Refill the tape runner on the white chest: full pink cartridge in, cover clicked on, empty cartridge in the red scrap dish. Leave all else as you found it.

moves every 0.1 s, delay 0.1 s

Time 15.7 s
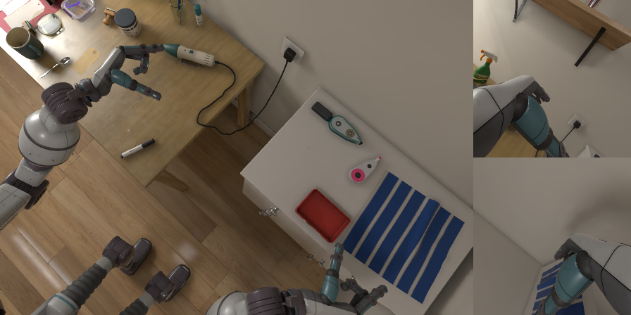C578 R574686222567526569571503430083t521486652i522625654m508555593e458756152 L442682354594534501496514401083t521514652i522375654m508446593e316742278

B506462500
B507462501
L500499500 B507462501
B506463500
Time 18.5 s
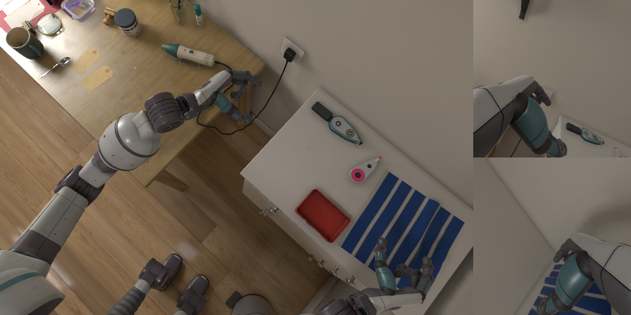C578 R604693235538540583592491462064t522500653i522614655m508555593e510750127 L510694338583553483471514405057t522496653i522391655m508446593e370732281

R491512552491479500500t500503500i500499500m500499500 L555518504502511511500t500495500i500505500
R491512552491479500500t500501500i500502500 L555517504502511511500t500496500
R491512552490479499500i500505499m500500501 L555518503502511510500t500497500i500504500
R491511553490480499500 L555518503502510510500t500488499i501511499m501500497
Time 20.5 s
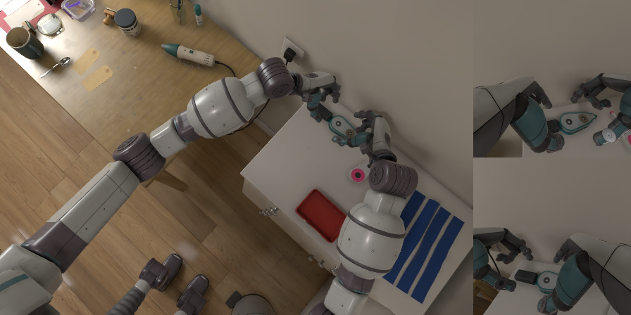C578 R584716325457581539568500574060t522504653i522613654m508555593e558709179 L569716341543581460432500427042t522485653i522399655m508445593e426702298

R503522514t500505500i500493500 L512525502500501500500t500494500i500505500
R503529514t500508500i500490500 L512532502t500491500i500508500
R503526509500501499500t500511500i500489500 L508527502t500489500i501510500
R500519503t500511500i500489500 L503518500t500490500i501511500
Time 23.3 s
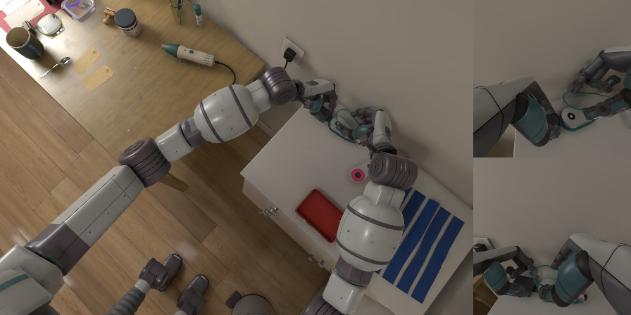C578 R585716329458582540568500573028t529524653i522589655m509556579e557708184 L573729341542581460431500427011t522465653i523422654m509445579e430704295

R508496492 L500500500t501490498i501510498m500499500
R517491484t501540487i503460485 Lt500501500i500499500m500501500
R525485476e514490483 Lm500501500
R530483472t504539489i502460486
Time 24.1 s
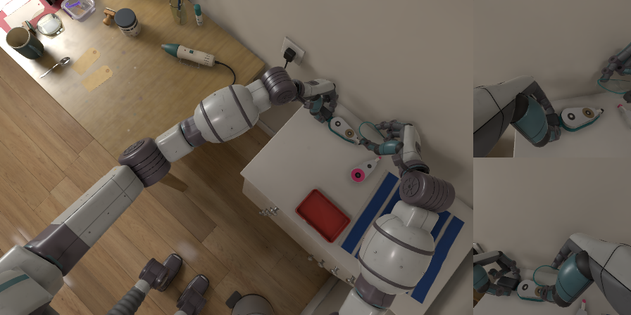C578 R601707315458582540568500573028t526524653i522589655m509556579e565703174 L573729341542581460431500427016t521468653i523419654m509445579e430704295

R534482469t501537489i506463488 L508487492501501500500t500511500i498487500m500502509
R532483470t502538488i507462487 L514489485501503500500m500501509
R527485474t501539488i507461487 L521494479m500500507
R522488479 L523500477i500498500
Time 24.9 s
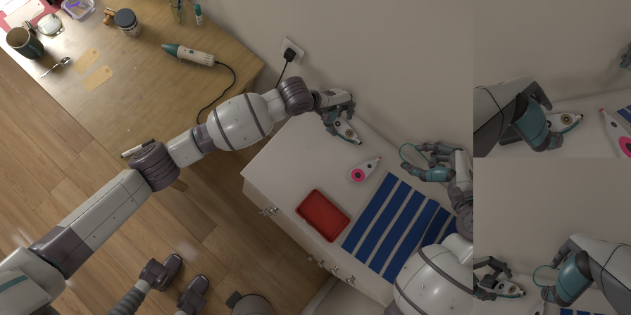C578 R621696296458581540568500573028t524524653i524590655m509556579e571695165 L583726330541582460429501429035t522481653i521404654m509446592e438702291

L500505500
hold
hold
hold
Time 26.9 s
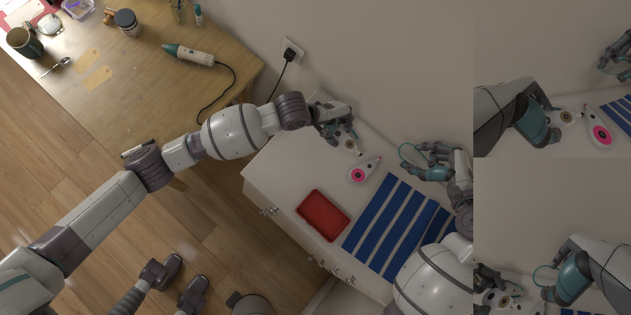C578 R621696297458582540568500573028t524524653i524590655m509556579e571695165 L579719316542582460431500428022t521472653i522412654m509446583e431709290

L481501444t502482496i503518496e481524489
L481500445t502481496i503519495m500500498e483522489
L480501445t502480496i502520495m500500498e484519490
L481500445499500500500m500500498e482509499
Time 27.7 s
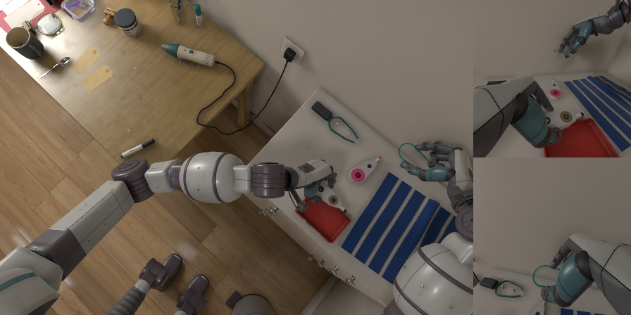C578 R621696296458582540568500573028t524524653i524590655m509556579e571695165 L562720271543581460432501427022t521471653i522412655m509445580e416724283

L493505479t502485497i502515497
L498501492t501491498i501510498
Lt501492499i501508499
Lt501494499i501506499
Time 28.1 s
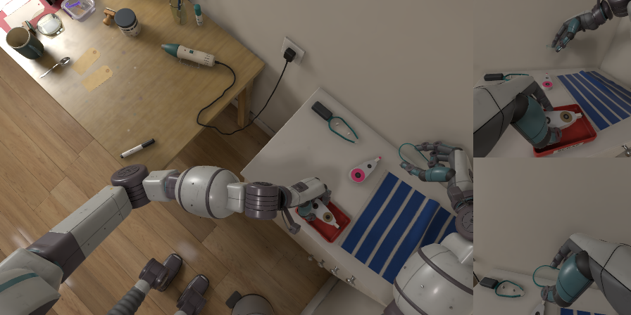C578 R621696296458582540568500573028t524524653i524590655m509556579e571695165 L559721261543581460431500427023t522472653i522412655m509445579e414728280

L500501500t501493499i501507499
L500506500499500499500
L501511500499501498500
L502515500499501498500
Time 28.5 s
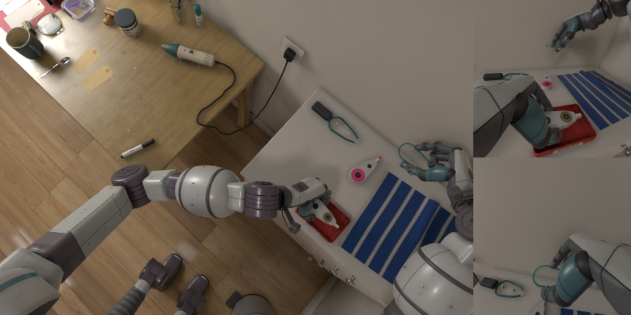C578 R621696296458582540568500573028t524524653i524590655m509556579e571695165 L559722261543581459431500428023t522472653i522412655m509445579e414728280

R500500500 L501515500499501498500
L501514500
L500511500
L500506500
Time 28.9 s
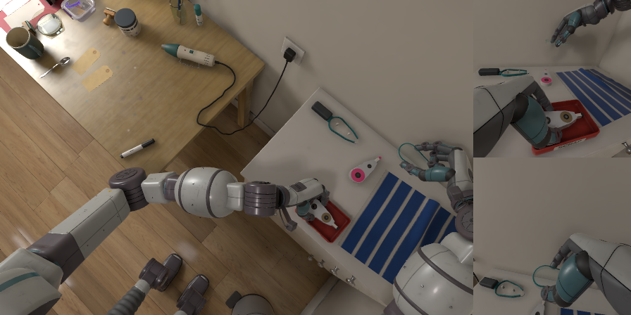C578 R621696296458582540568500573028t524524653i524590655m509556579e571695165 L559728261544579458430501429023t522472653i522412655m509445579e411731277

Lt501492499i501508498
Lt500490498i501511498
Lt500488498i501513497
Lt500489498i501511498
L500502500t500496500i500504500
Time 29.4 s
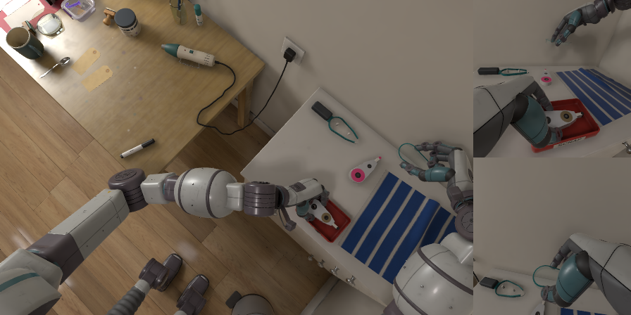C578 R621696296458582540568500573028t524524653i524590655m509556579e571695165 L559728261545579458430501429023t523472653i522412655m509445579e410731277

L500501500t500501500i500499500
hold
L500500500t500501500i500499500
L500498500t500502500i500498500
L500494500t500504500i500496500
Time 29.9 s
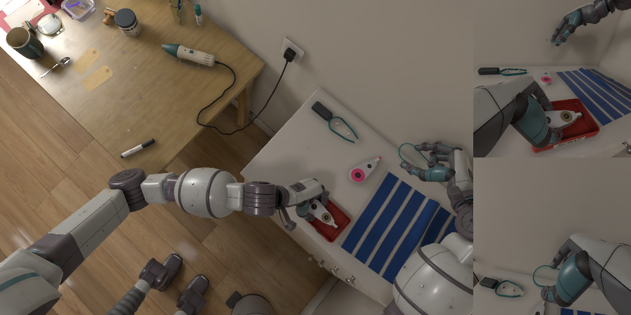C578 R621696296458582540568500573028t524524653i524590655m509556579e571695165 L559728261544579458430501429024t523473653i522411655m509445579e411731277

L500487500t499509500i499492500m500501504
L500481500t499511500i499490500m500501508
L500480499t499512500i499489500m500502509e507492507
L501483500500499500500t500510500i500490500m500500508e507493506
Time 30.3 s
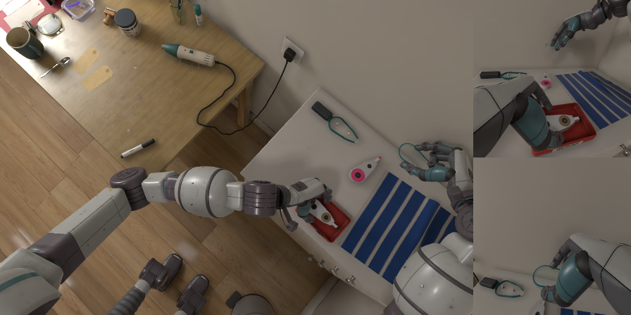C578 R621696296458582540568500573028t524524653i524590655m509556579e571695165 L559722261544579458430501428038t522482653i522402655m509446584e412730278

L506489504500493500500m500500506e511498498
L512495509499486500500t500503500m500499504e516503489
L518499513500480501500
L521500516500475501500m500500501
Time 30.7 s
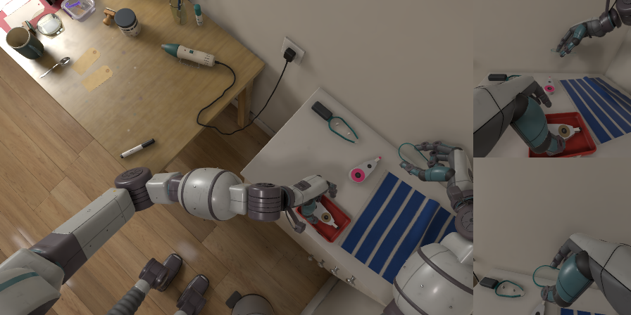C578 R621696296458582540568500573028t524524653i524590655m509556579e571695165 L563718263549579463440500420050t522490653i522394655m509446592e417729278

L523500516500473501500m500500501
L525501517501472501500
L526500517501471501500e541490482
L526500517501471501500e541478496
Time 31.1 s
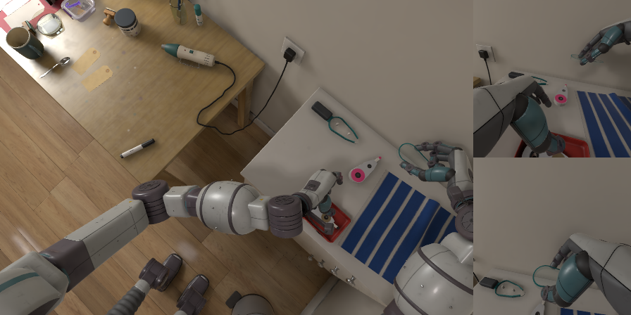C578 R621696296458582540568500573028t524524653i524590655m509556579e571695165 L573718271558579483473499404050t522490653i522394655m509446593e430730268

L525499518501471501500e542468505
L525499518501472502500e544462506
L526500518501472502500e546458503
L526500518501472501500e548455499
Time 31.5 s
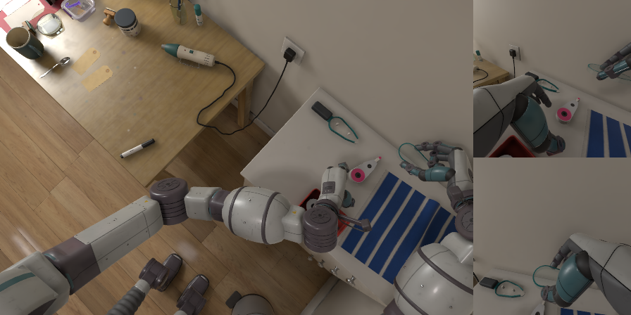C578 R621696297458582540568500573028t524524653i524590655m509556579e571695165 L583718280559580506512499401050t522490653i522394655m509446593e447719268

L526503517501472501500e549453494
L525505516500473501500e548452487
L521508514500477502500e543456482
L517508512500482501500e535463481
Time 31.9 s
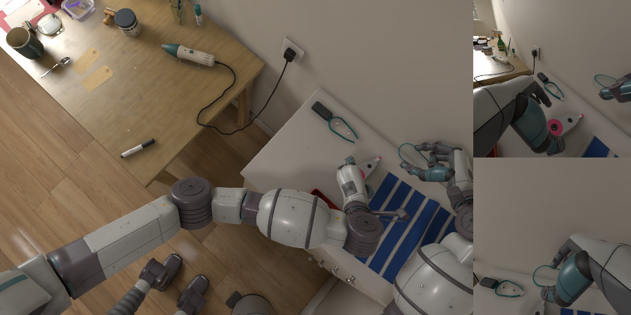C578 R621696296458582540568500573028t524524653i524590655m509556579e571695165 L594720288552581528549499413050t522490653i522394655m509446593e466700265

L509506507500489501500e519479487
Le508492495
L499500500500500500500
hold
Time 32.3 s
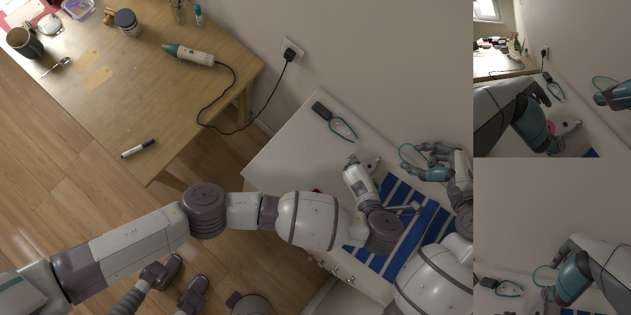C578 R621696296458582540568500573028t524524653i524590655m509556579e571695165 L597722290546581535560500420050t522490653i522394655m509446593e476690260

L500500500
hold
hold
hold
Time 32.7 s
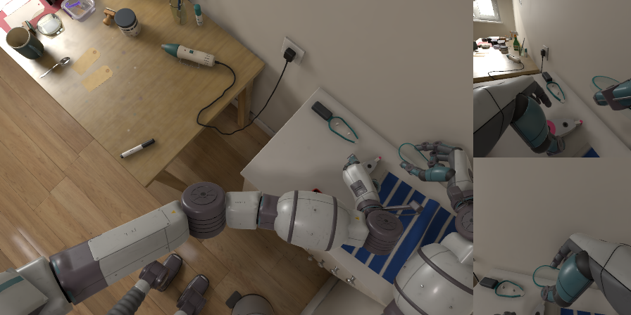C578 R621696296458582540568500573028t524524653i524590655m509556579e571695165 L597722290547581535559500420050t522490653i522394655m509446593e475690260

L500500499
Rt504537489i504461486
hold
hold
Rt503538488 L501509500500501500500t500496500i500503500e499498502
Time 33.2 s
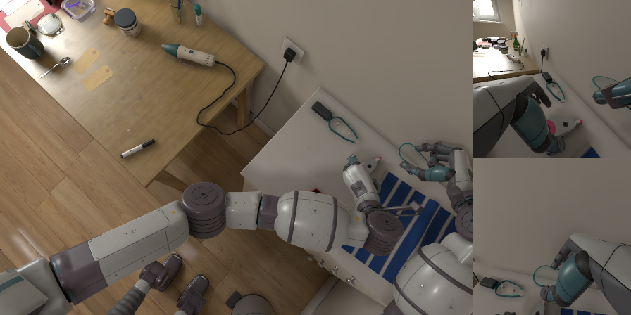C578 R621696296458582540568500573028t525524653i522589655m509556579e571695165 L597722290547581535559500420050t522490653i522394655m509446593e475690260

L501518500t500493500i500506500e499497505
L501519500t500490500i500509500e499497505
Rt502539489i507460486 L500514500t500489500i500511500e499498504
Lt500490500i500511500
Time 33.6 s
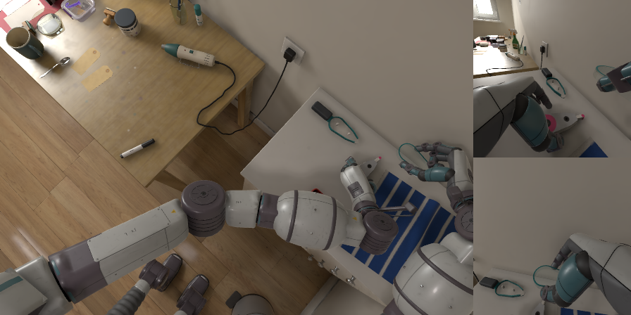C578 R621696296458582539568500573028t525524653i522589655m509556579e571695165 L597728290547581535559500419039t522483653i522401655m509446593e475690261

L500502500t500491500i501511500
Rt501538489i507461486 Lt500492500i501505500
L500500500t500498500i501505500
Li500505499
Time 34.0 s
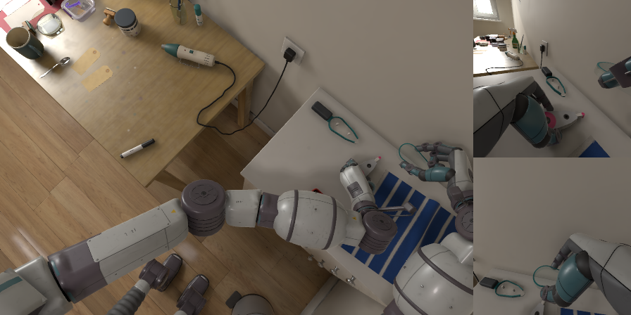C578 R621696296458582540568500573028t524524653i523589655m509556579e571695165 L597729290547581534559500419024t522473654i522411655m509446593e475689261

L500498500t500491498i501514497m500500497e500494505
L500495500t502481496i503521495m500501496e501490507
L500490500t502477494i503522494e501488508
L500483500t502476494i503523494m500500496e501484510
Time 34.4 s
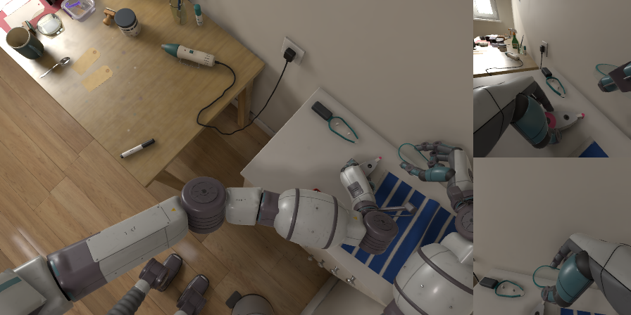C578 R621696296458582540568500573028t523524653i525589655m509556579e571695165 L597728290547581534559500419022t522473653i523414654m509446590e475687263

L499479502500501500500t501483496i502516496m500500496e500480514
L497481509500507500500t501488498i502513498m500500496e490481527
L495488515499514501500t501490498i502511498m500500496e479485539
L492493524499520501500i501510498m500500496e466491548
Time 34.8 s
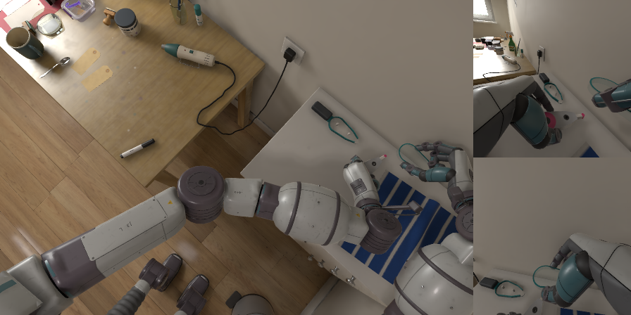C578 R621696296458582540568500573028t523524653i525589655m509556579e571695165 L597721291549581532554501416022t522473653i522414655m509446585e474680269

L490494528499524500500t501488498i501512498m500500496e458496551
L489496530499527500500t501487498m500500496e451498550
L489498530500528500500t501486497i502514497m500499497e451499545
L491498531500529499500t501485497e450497541
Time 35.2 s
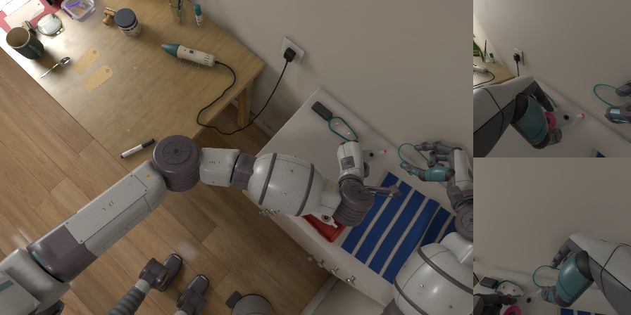C578 R621696297458582540568500573028t523524653i525589655m509556579e571695165 L593719302556582513523500403023t522473653i522414655m509446580e459678289

L491500530499529499500t501486497m500498499e453497536
L490499531499528499500t501487498i502513497e456495531
L490499531499528499500e460493527
L491499531499529499500t502488498i502512497e465490523
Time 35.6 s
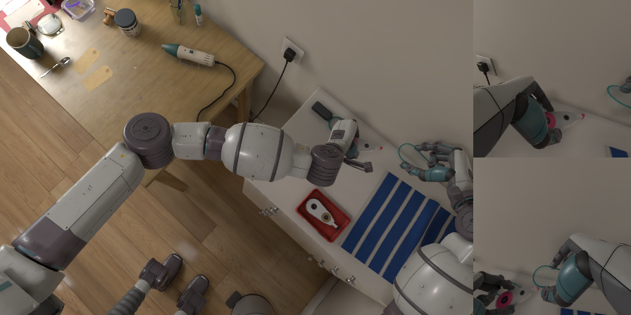C578 R621696296458582540568500573028t523524653i525589655m509556579e571695165 L590719313557582491484500401024t521473653i522414655m509444579e441676303

L491501530499529499500e472488519
Rt505537489i504462486 L492501529500527499500
L493504528500525499500t501485497i502514497
L494506525499522499500t501483497i502515497
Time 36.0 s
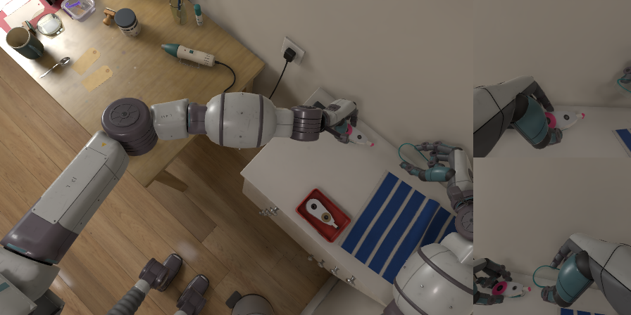C578 R621696296458582540568500573028t523524653i524589655m509556579e571695165 L586720323549582470448500415024t522473653i523414655m509444579e430671311

Rt503539488i505461486 L495507521499519499500i502516497
L497506513500512499500
L499503506500505499500t501485497i502515496
Lt501487498i502513497
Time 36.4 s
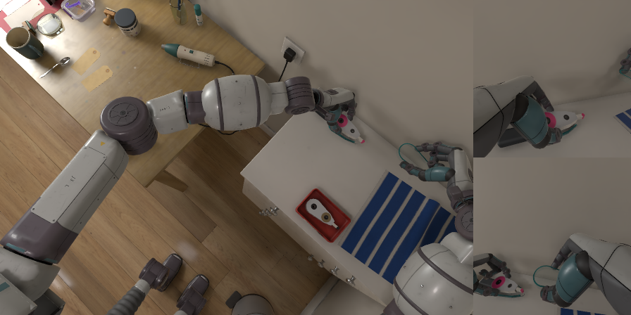C578 R621696297458582540568500573028t524524653i522589654m509556579e571695165 L584723330541582460430500428023t522473653i523414655m509444579e430670311

Lt501492499i501509498
Lt500496499i500505499
Lt500495499m500500501
Lt501494499m500501502
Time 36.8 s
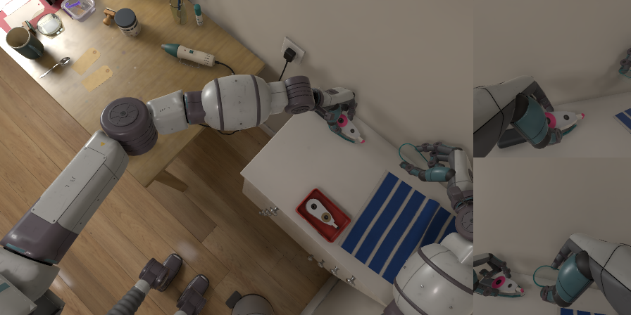C578 R621696296458582540568500573028t524524653i522589654m509556579e571695165 L584723330542581459430500428025t522474653i522414655m509444579e430671311

L500500501t501492499i501507499e500497501
L499500501t501491499e500497501
Rt501539488 Li501508499m500499499e499498501
hold
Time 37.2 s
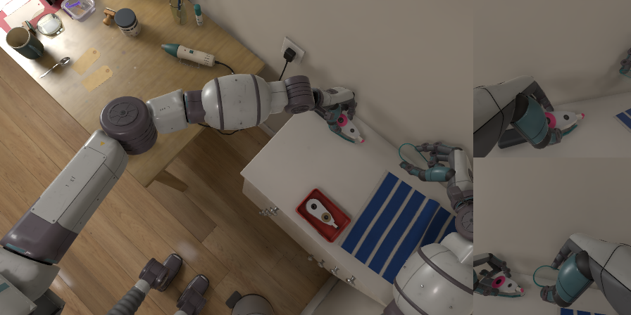C578 R621696296458582540568500573028t524524653i522589654m509556579e571695165 L584723331542581459430500428024t522473653i522413655m509445580e430670311

Lt501493499
L501501500500500499500t501494499i501507499
L501503499499498498500i501506499
L500505498498497497500t500495499m500501501
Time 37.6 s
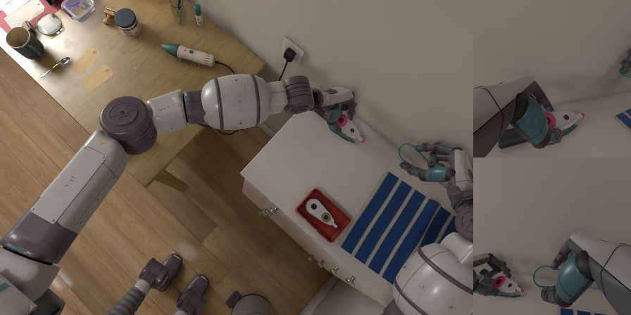C578 R621696296458582540568500573028t523524653i522589654m509556579e571695165 L584723331542581459430500428024t522473653i522413655m509444579e430670311

L500504499
L500504500m500501502
L500506500
L500508499
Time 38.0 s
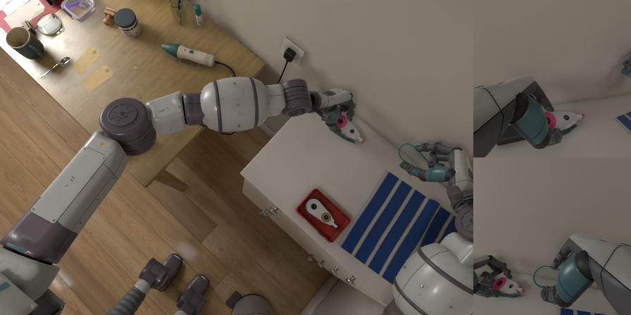C578 R621696296458582540568500573028t523524653i522589654m509556579e571695165 L584725330545579459432501427024t522474653i522413655m509445581e429672311

L500509500
L500509500
L500508500t500493499
L500506500m500500499
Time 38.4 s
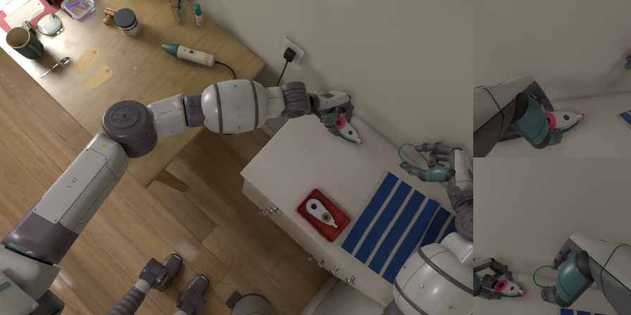C578 R621696296458582540568500573028t523524653i522589654m509556579e571695165 L584728330545579459432501427024t522474653i522413655m509445581e429674310

Rt501539489i507461486
L500502500
Lt501492499i501508498
Lm500499499
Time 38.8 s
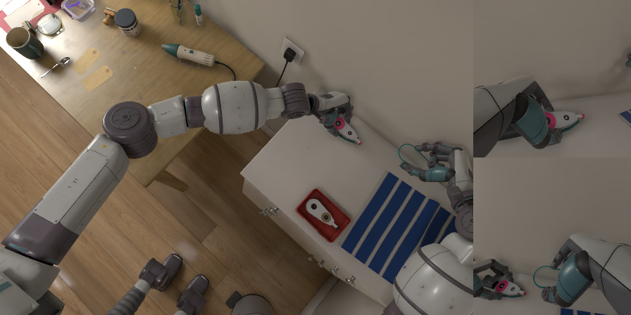C578 R621696296458582540568500573028t520524653i524589655m509556579e571695165 L584729330545579459432501427024t522474653i523413655m509445581e429675310

Rt505540488i505460485 Lt500495499i500505499m500500499
L500502500t500499500i500501500m500501500
R497502503500499500500 Lt499500500i500499500m500501501
R490508510 Lt500501500i500499500m500500501
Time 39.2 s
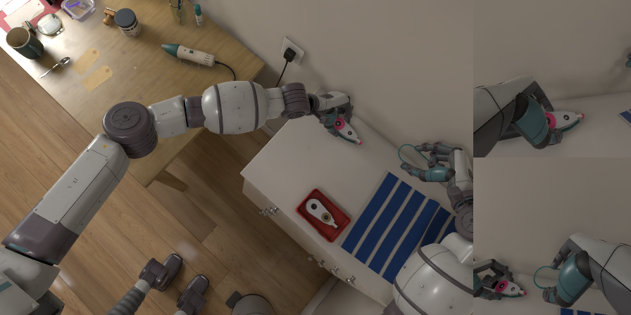C578 R621696296458582540568500573028t519524653i523589655m509556579e571695165 L584729330545579459432501427025t522474653i522413655m509445580e429675310

R481515518500499499500 L500501500i500499500
R474522525500498499500t507541488e492511508 L500500500t500502500i500499500
R469524529501498498500e490513511 L500497501t499505500i499495500
R467526530501498498500 L499490501t499509500i499489500m500501505
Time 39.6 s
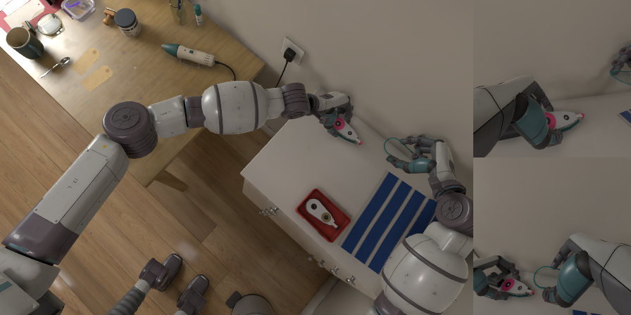C578 R613702304458582539566499575028t520524653i523589655m509556579e569698168 L584729330545579459432501427027t522476653i523412655m509445581e429675310

R467525530501498498500 L497482503t500510500i499486500m500500507
R466526530500497498500 L492477508t500510500i500488500m500501509e491487508
R466525530501497498500 L484476511t500510500i500491500m500500507e484486511
R467526530 L473477513m500500505e472488514
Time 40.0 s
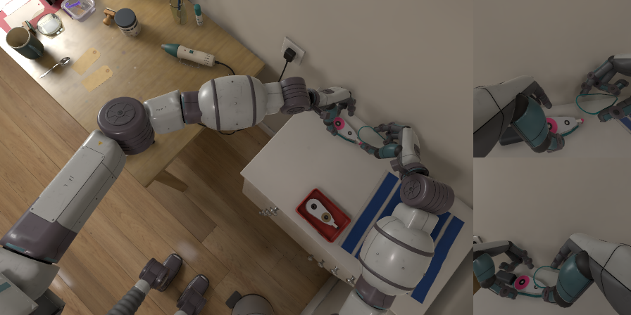C578 R599713316459583538564497577029t521524653i523589655m509556579e564704174 L582722332545579459432501426045t522487653i522397655m509446589e427672312

R470523528501498499500 L465479511t500503500i500497500e464491515
R473520524500498498500 L462480512e461491515
R481515517 L462481511e462492513
R490508508 L462482510m500500501e462492511
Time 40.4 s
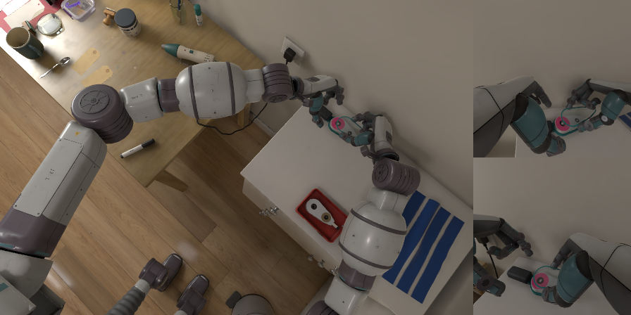C578 R587722327460584537561495579029t521524653i523589655m509556579e558709181 L568713337546579460432501426052t522492653i522393655m509446592e414667318

L468484509e468493508
L482490505e482496504
Le495499501
hold
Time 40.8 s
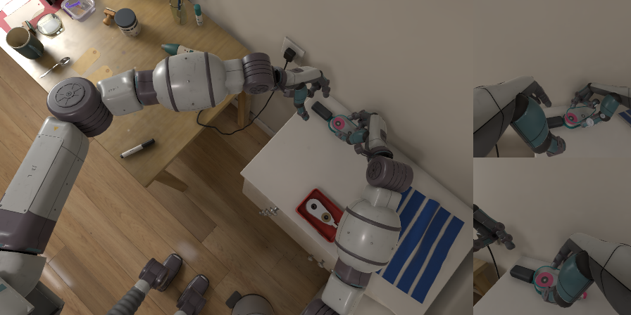C578 R586723328460584537561494579029t521524653i523589655m509556579e557709182 L557708340546579459432501426052t522492653i522393655m509446593e401665321

hold
hold
hold
R499499500 L500498500
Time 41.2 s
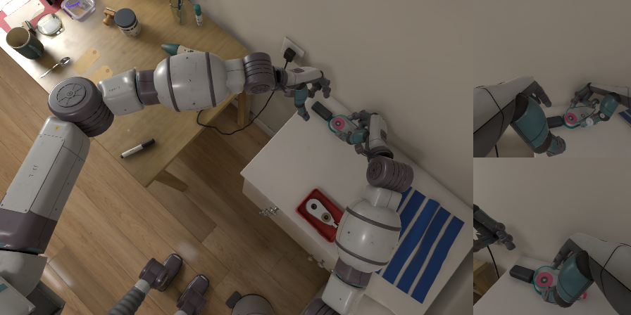C578 R586723328460584537561495579029t521524653i523589655m509556579e557710182 L558708340545579459432501427052t522492653i522393655m509446593e402665321

hold
hold
hold
R499502502499506504500
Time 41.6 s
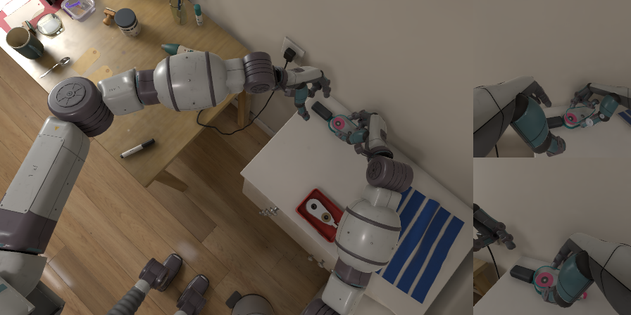C578 R586723328460584537561495579029t521524653i523589655m509556579e557710182 L558708340545579459432501427052t522492653i522393655m509446593e402664321

R499504503498511507500
R498506503498509506500t506541487
R500505501
R500506500
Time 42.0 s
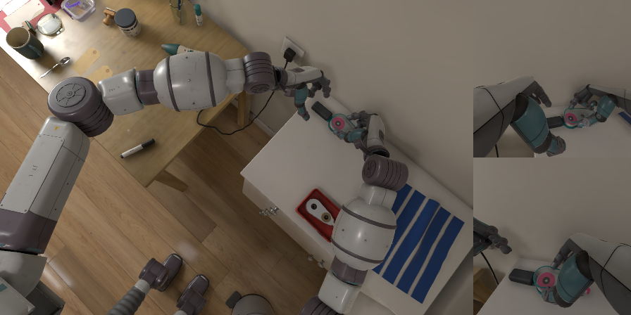C578 R585725330458582540570501572029t522524653i523589655m509556579e555711183 L558708340545579459432501427052t522492653i522393655m509446593e402664321

R500507499
R500508500
R500509500
R500511500
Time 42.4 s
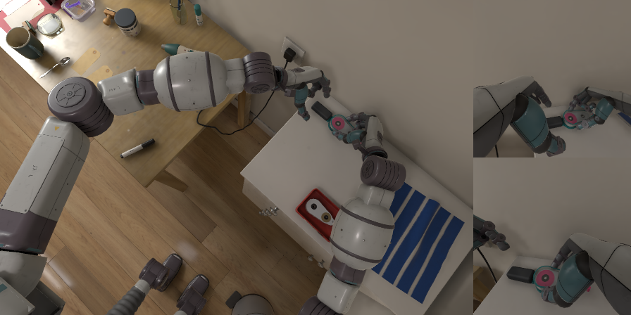C578 R585727329458582540570501572028t522524653i523589655m509556579e554712183 L558708340545579459432501427052t522492653i522393655m509446593e402664321

R500513500
R500516500
R500519500
R499519501t502541487i506460486 L501502501
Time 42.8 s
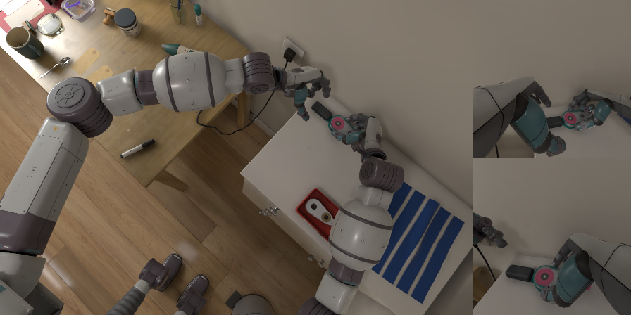C578 R586729329458581541569500572028t524524653i524589654m509556579e554713183 L557707340545579459432501427052t522492653i522393655m509446593e402664321

R499517501
R498509502
R497498503
R498495502
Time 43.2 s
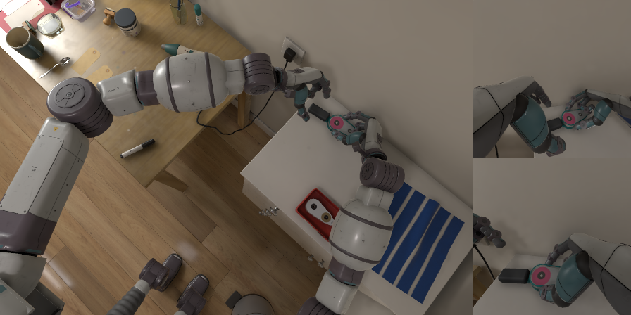C578 R586729329458581540570501572027t526524653i540588655m509556579e554713183 L558708340545579459432501427052t522492653i522393655m509446593e402665321

R499494501
R501494500t509539488i488462485
R501495500
Rt516539488
